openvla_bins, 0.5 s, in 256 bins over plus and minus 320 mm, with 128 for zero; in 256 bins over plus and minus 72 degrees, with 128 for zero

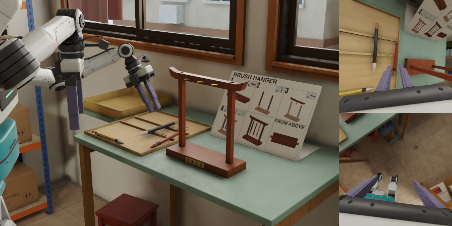R -253 10 1210, 1 95 31, 11 30 -95, 128. L -63 -22 1820, 44 89 10, 75 -30 -59, 28. Base. Camera 679, -1 -95 -30

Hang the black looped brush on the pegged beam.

128 128 128 128 128 128 255 126 134 171 143 142 129 56 128 128 128
